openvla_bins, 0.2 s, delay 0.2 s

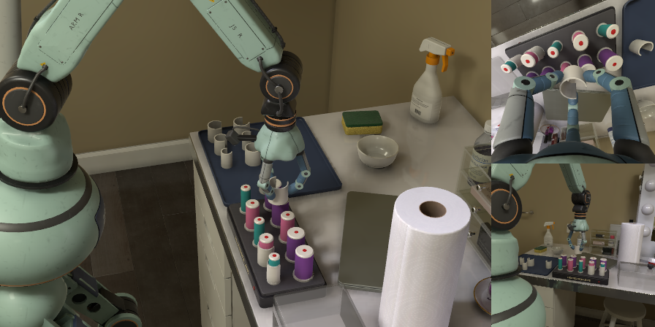R 64 46 1556, 0 81 59, 56 -49 67, 35, tips 0 -25 146, 22 13 146, -22 13 146. Base. Camera 1101, 0 -81 -58

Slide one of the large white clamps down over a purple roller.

136 140 116 129 113 117 36 128 128 128 128 128 128 128 128 128 128 128 128
